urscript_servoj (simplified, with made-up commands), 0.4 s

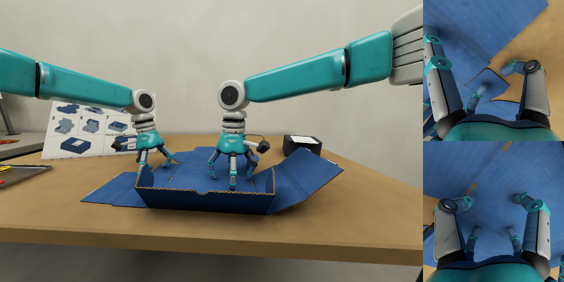R joints 89 25 -84 69 93 -78 -24, 527 -55 16, 0 1 -100, 8 100 1, 79, tips 0 -46 123, 46 0 124, 0 46 123, -46 0 124. L joints 83 35 -82 53 102 -74 -63, 602 181 5, -2 -17 -99, 9 98 -17, 33, tips 0 23 111, 96 0 109, 0 -23 111, -94 0 110. Torso joints 367. Base. Head 0 14. Camera 169 0 208, 97 0 -25, 0 -100 0
right: servoj([1.5542, 0.4306, -1.4695, 1.1974, 1.6163, -1.3618, -0.4218])
right: rq_move(95)
right: set_thumb([0.000, -0.046, 0.123])
right: set_index([0.046, 0.000, 0.124])
right: set_middle([0.000, 0.046, 0.123])
right: set_ring([-0.046, 0.000, 0.124])
left: servoj([1.4471, 0.6048, -1.4240, 0.9189, 1.7862, -1.2929, -1.1073])
left: rq_move(188)
left: set_thumb([0.000, 0.023, 0.111])
left: set_index([0.096, 0.000, 0.109])
left: set_middle([0.000, -0.023, 0.111])
left: set_ring([-0.094, 0.000, 0.110])
set_torso([0.367])
set_base([0.000, 0.000, 0.0000])
set_head([0.0013, 0.2493])

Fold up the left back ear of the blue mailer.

right: servoj([1.5365, 0.4157, -1.4778, 1.1705, 1.6147, -1.3525, -0.4391])
right: set_index([0.047, 0.000, 0.124])
right: set_ring([-0.057, 0.000, 0.124])
left: servoj([1.4445, 0.5938, -1.4230, 0.8969, 1.7866, -1.2937, -1.1191])
left: rq_move(189)
left: set_index([0.095, 0.000, 0.109])
left: set_ring([-0.097, 0.000, 0.108])
set_base([0.000, 0.000, 0.0001])
